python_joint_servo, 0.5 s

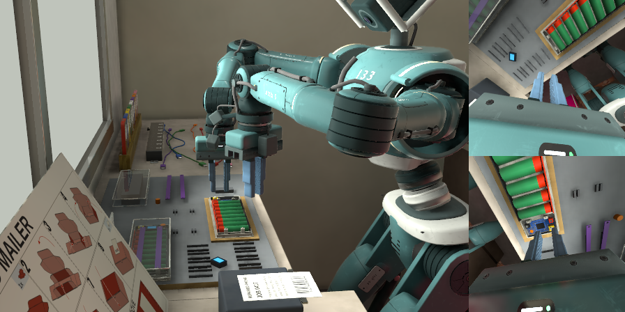R joints 100 28 -107 107 -85 76 -12, 416 -81 54, 0 0 -100, 100 -2 0, 20. L joints 100 50 -90 122 99 -93 21, 370 172 133, 0 0 -100, -78 -62 0, 13. Torso joints 362. Base. Camera 517 1170 485, -10 -96 -27, -99 11 0
right.servo_j([1.750, 0.495, -1.861, 1.864, -1.477, 1.333, -0.217])
right.gripper.move(0.020)
left.servo_j([1.741, 0.869, -1.574, 2.136, 1.730, -1.617, 0.369])
left.gripper.move(0.013)
torso.move(0.362)
base.move(0.000, 0.000, 0.000)

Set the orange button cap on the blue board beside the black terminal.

right.servo_j([1.757, 0.400, -1.861, 1.483, -1.377, 1.374, -0.078])
left.servo_j([1.742, 0.870, -1.573, 2.136, 1.732, -1.618, 0.369])
torso.move(0.361)
